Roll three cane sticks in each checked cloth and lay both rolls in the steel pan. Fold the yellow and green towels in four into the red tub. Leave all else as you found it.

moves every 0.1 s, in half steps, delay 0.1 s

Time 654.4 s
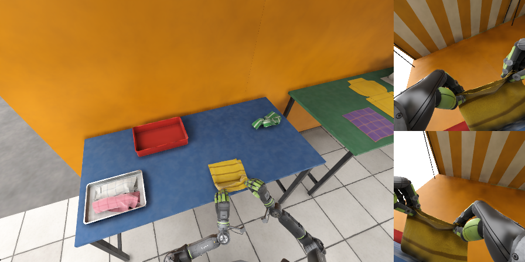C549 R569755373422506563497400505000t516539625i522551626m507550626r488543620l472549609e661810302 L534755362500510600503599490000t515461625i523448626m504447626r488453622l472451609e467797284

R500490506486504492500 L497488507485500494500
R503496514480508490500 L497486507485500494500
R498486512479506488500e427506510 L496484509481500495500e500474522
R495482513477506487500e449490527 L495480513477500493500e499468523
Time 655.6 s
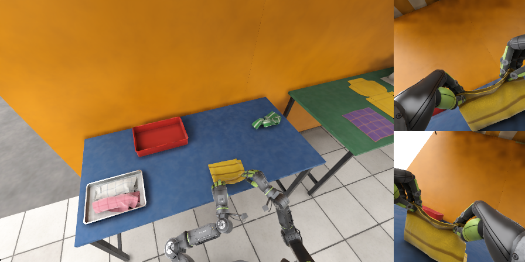C549 R566747382438554557476418552000t516539625i522551626m507550626r488543620l472549609e632808316 L531747371505555583518582445000t515461625i523448626m504447627r488453622l472451609e469780297

R494484515475504488500 L493484517475500492500
R492482516474504490500 L493484519475500492500
R490484515476504491500e497438535 L493484519473498492500
R492484514476506489500e508432533 L493484517473498492500
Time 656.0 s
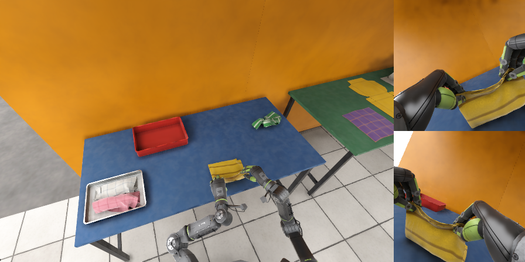C549 R564745385444569547472432568000t516539625i522552626m507550626r488543620l472549609e630796325 L529744375509570571523568430000t515461625i523448626m504447627r488453622l472451609e472773301

R496484516475506488500 L495484517475500492500
R493484517475504488500 L495484519475500492500
R491486518476504489500 L492486520475500492500
R491486518476506491500e490434520 L493488519475500492500
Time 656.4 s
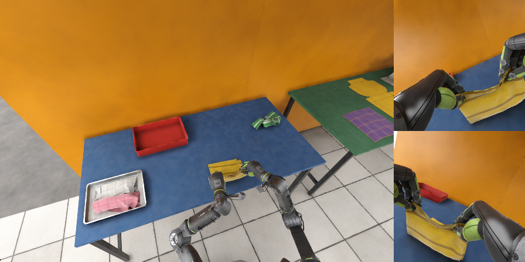C549 R563743389453581534470449580000t516539625i522552626m507550626r488543620l472549609e629782332 L528742378514582556527551418000t515461625i523448626m504447627r488453622l472451609e476766306

R491486518474506490500e500428517 L493486519475500492500
R496488516478506489500e499436513 L495488517477500493500
R497492507e500464506 L496492509487498495500
R500496500498500499500
